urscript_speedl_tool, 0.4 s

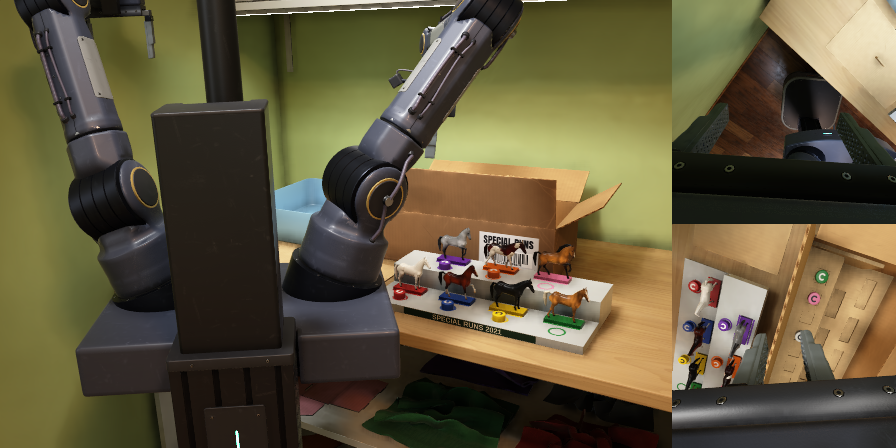R 192 293 1440, -9 100 1, 17 1 99, 33. L -447 61 1437, 0 100 0, 100 0 4, 110. Base. Camera 565, -1 30 95, 100 4 0

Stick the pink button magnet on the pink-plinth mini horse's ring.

speedl(in_tool([0.009, 0.100, 0.089, 0.14, 0.02, -1.40]), a=5) # right
rq_move(179) # right
speedl(in_tool([0.000, 0.001, 0.000, 0.00, 0.00, 0.00]), a=5) # left
rq_move(0) # left
set_base([0.000, 0.000, 0.000])
